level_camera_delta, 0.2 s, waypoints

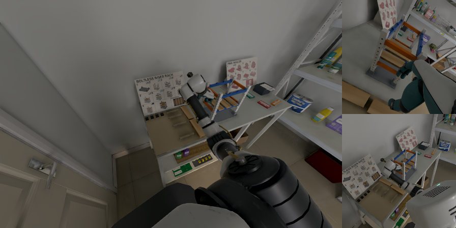R 209 485 593, -5 99 16, 93 -1 38, 60, tips 15 10 124, 23 84 125, 7 85 125, -10 41 66, -21 39 60. Base. Camera 712, 0 71 70, 100 0 0

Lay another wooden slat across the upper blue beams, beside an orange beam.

R495549465498502499500t500500500i500500500m500500500r500500500l500500500 B500500500
